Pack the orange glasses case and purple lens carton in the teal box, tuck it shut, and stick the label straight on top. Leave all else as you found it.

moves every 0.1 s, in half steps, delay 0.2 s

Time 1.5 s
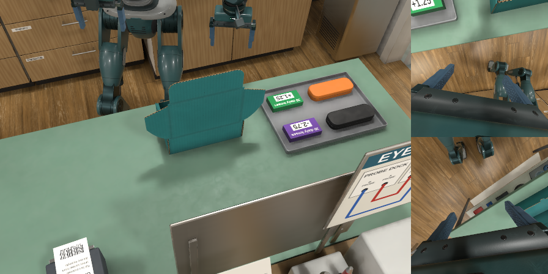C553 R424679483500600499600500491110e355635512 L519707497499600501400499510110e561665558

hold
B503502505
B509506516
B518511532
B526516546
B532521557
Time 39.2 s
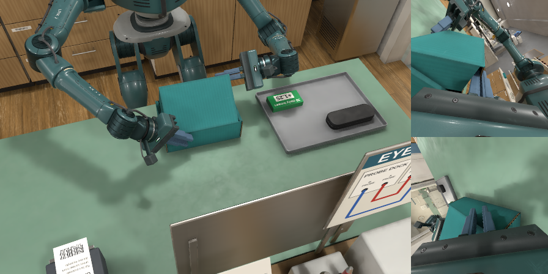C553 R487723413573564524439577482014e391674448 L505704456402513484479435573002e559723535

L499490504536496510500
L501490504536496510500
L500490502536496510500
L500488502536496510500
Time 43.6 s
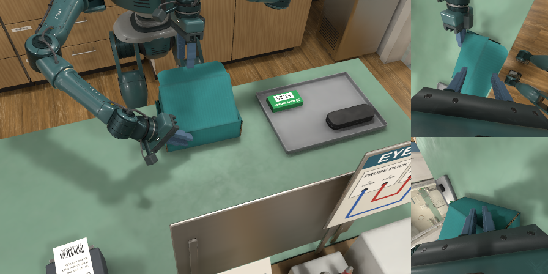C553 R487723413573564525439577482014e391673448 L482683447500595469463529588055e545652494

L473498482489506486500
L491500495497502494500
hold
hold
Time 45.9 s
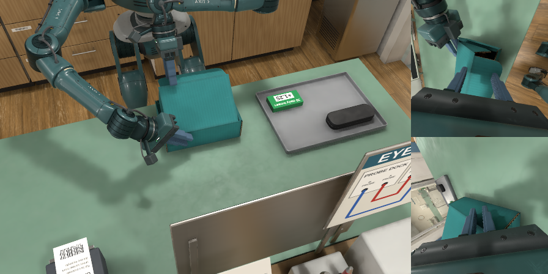C553 R487723414573564525439577482014e391674448 L474700448511591459476542587055e540658491

L504520487
L505518483
L507516481
L506514479
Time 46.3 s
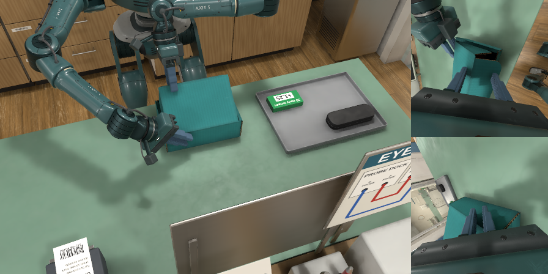C553 R487723413573564525439577482014e391674448 L474705446511591460476542588055e540661491

L506510477
L506506477
L505510481
L504516489
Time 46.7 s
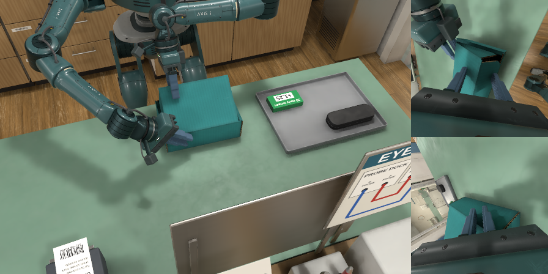C553 R487723413573564524439577482014e391674448 L475708442511591460476541588055e540662490

L501520496e500502500
L500522502
L499522506
L499520506
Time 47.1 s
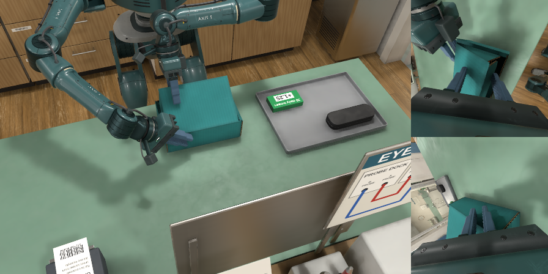C553 R487723413573564524439577482014e391674448 L476711440511591460476542588055e540663490

L499516504
hold
hold
hold
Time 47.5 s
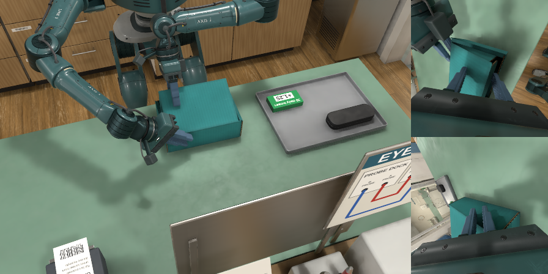C553 R487723413573564524439577482014e391674448 L475714442511590459476543587056e540665490

L499506504511500502512
L498508511521500506526
L496506513526500508500
R495496497 L494506515528500507525
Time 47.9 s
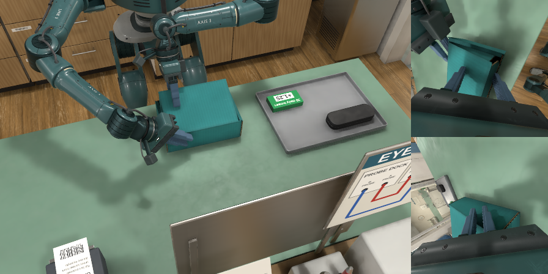C553 R487723413573564525439577482014e391674448 L475715443509594466475535590070e540666490

R472476480500502500500 L495508517526500508500
R450454460500506500513 L496510515523500506500
R456452443497516492500 L497516509515500504500
R475462435493526485500 L499524504506500501500
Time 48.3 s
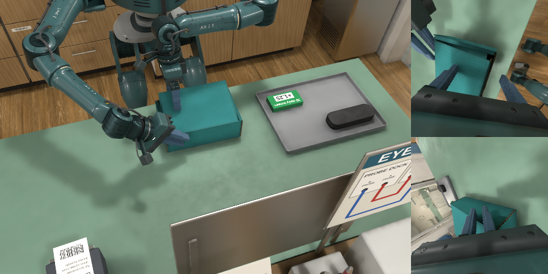C553 R482718409573564523438577483019e388671448 L474716446504599484474517595096e539668490

R480468430491532483500 L500526502
R478468429491532483500 L500522500
R472468430493532481500 L500518500
R467468429493532481500 L500516500
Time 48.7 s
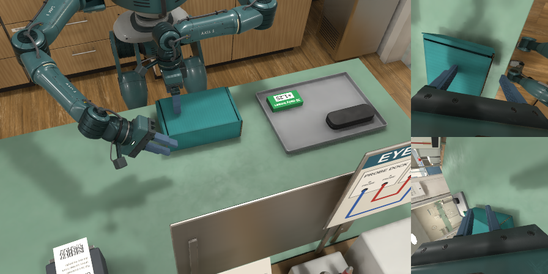C553 R477711396582557505444582490027e383671449 L474720447504599486474514595095e538670490

R466472431491532483500e475498508
R462472431491534483500 L502504500502500502478
R458474432493534485500 L507468495504500501500
R454476433493534485500 L517432491506500501460
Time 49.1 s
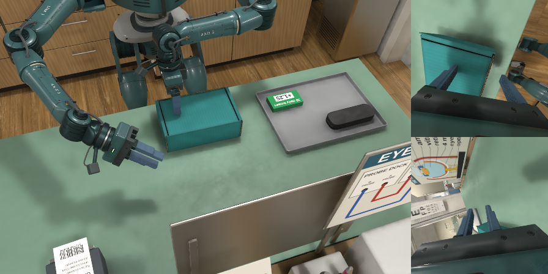C553 R469704381588544481454589497027e378672451 L474721447504599485474516595095e538671490

R451476437493534485500 L543426476506500501460
R447480442496534487500 L569448462509500503460e522468510
R445484442496534487500 L579462452509500503460
R441488443494536487500 L581464450509500503460
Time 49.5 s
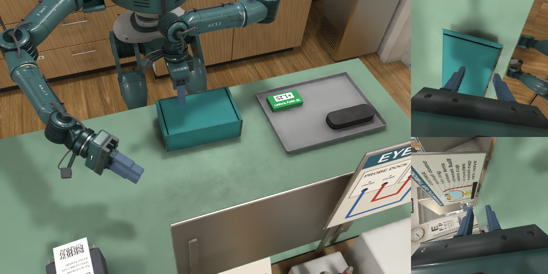C553 R457698365583532454467594505027e372674453 L483708441503599490473510596054e542664491

R438494448496536489500 L581466452509500503500
R439500452498536488500 L576470456509500503500
R435504454496536489500 L546482474
R434510459498536490500 L513494492
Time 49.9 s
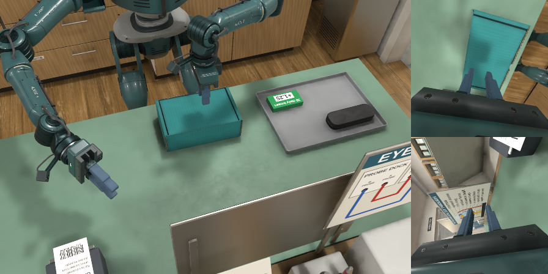C553 R444696353570522432478597510027e368675455 L501700430500600497473503596018e543660492

R433516465501536492500
R434520469501538492500
R434528473501538494500
R439532478501534496500
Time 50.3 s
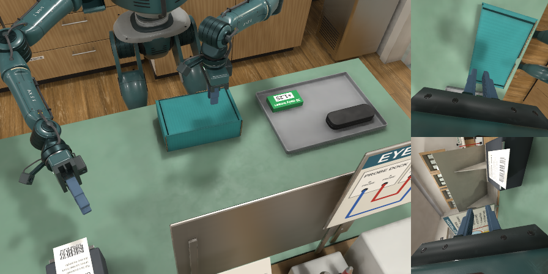C553 R429699344549518415489598514027e366675456 L503699429500600497473503596014e543660492

R461522488502520498500
hold
R500502500500502500500
hold
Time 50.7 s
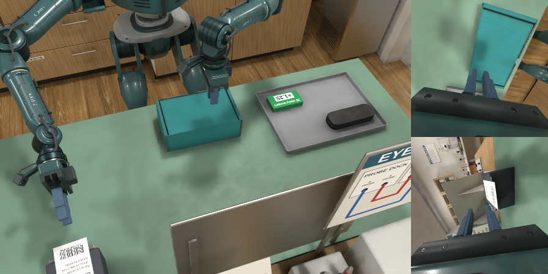C553 R420704341536517408494598516027e366675456 L503699429501600497473503596014e543660492

hold
R501522494
R500544488
R500554486
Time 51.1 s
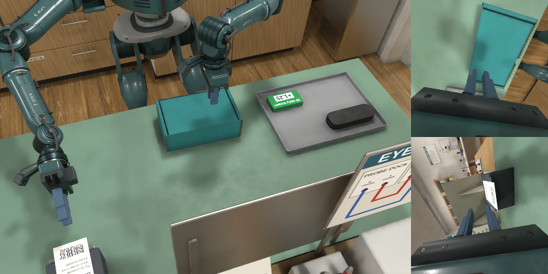C553 R421706341535517408494599516027e367677456 L503699429501600497473503596014e543660492

R501548484
R504534479
R507520472
R511508470
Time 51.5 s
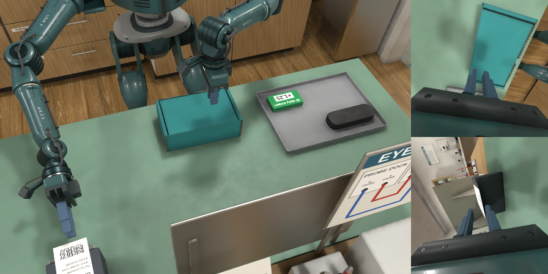C553 R421715337535517408494598516027e371686455 L503699429501600497473503596014e543660492

R509504472
R506502485
R501502496
hold
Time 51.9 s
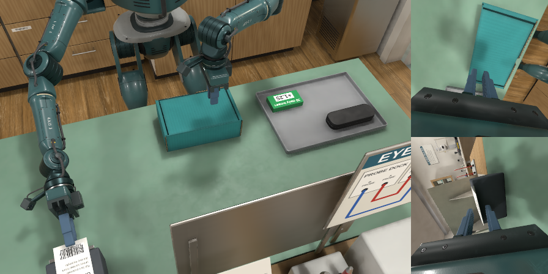C553 R423717332535518408494598517027e384694454 L503700429501600497473503596014e543660492

R500500500500500500473
hold
hold
hold
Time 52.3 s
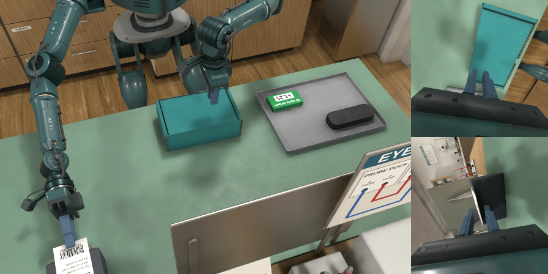C553 R423717331535518408494598516019e384694453 L503700429501600497473503596014e543660492

hold
hold
R500506500
R500490502
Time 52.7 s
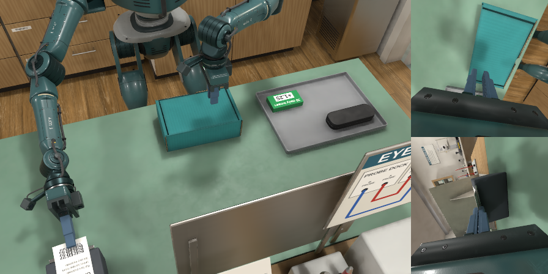C553 R423716331535516408494599515000e384694454 L503699429501600497473503596014e543660492

R499470504
R495448509
R494442515
R503444532
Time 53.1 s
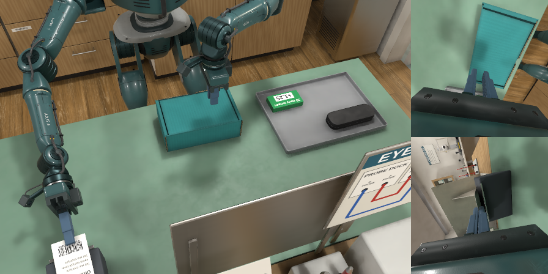C553 R423711332535517408494599516000e381689453 L503700429501600497473503596014e543660492

R517450552
R528472570502502502500e458430517 Le500498500
R545494582e467456518
R553504584e480470512
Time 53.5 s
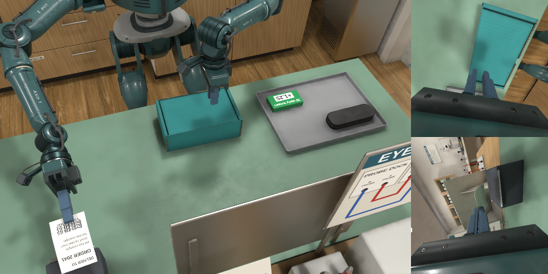C553 R425699341535517408494599516000e371669454 L503700429501600497473503596014e543660492

R557504585500502500500
R558504587
R560504587500500502500
R559504583500502502500e510488496
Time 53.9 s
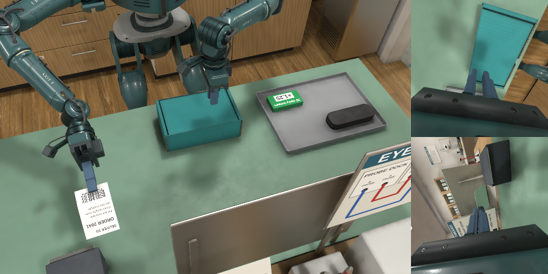C553 R437699363533518407495598517000e365661457 L503700429501600497473503596014e543660492

R559502585e517486493
R559502585
R559502585500500502500
R559504585502502502500
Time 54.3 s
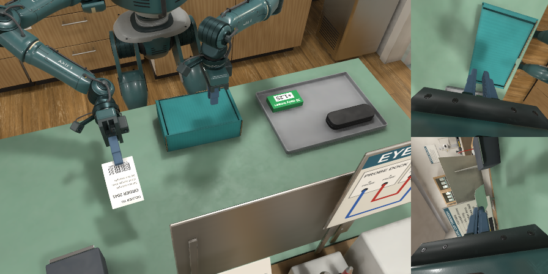C553 R449700382532519407494598518000e368659456 L503700429501600497473503596014e543660492

R557502585e545498480
R557502585500502500500e553498479
R557504585e563502479
R557504585500502500500e572504480
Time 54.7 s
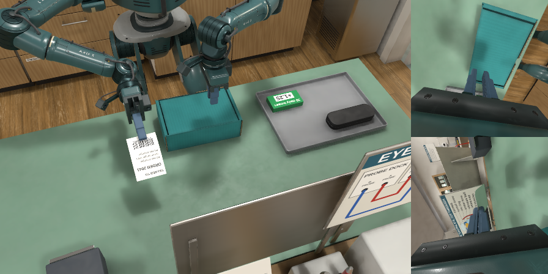C553 R462701401530520407494598519000e377658452 L503699429501600497473503596014e543659492

R555502586
R555502586500502500500
R555504584
R557504584502502500500e601508497
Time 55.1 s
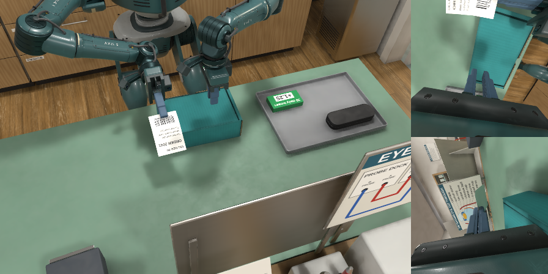C553 R473701418529520406494598519000e389659449 L503699429501600497473503596014e543660492

R555502586502504500500e608502504
R555502586e608514512
R553504582
R536502555
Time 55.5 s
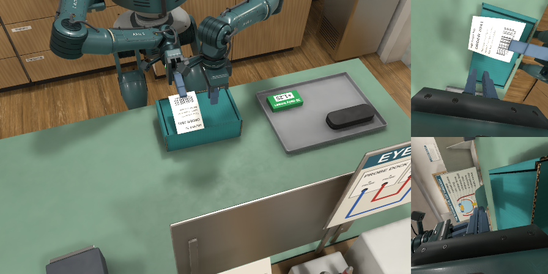C553 R485702438527521406494598520000e411662448 L503699429501600497473503596014e543660492

R514500520
hold
R500500498500500500500
hold
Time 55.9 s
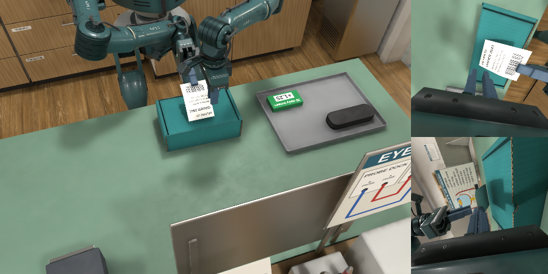C553 R491702447527521406495598520000e425665450 L503700429501600497473503596014e543659492

R502512500500502500500
R502528500
R500534500502502502500
R500534498504504501500
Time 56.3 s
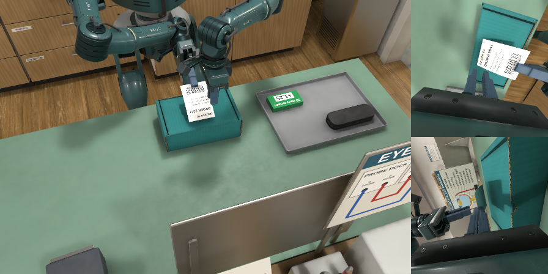C553 R491705447526521406495598520000e426668451 L503700429501600497473503596014e543659492

R500528500509502503500
R500524502515500504500 L500502500
R498518502519500505500 L487520496
R498512500521500504500 L472546493
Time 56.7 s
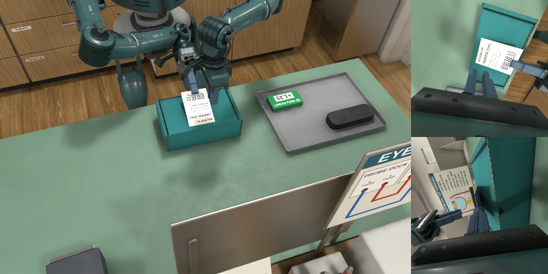C553 R491712447524528407493596527000e425672451 L503700429501600497473503596014e543660492

R500510500521500506500e485494494 L466560492
R500510500521500506500 L468558491
R500506502515500504500 L479546496
L491528497
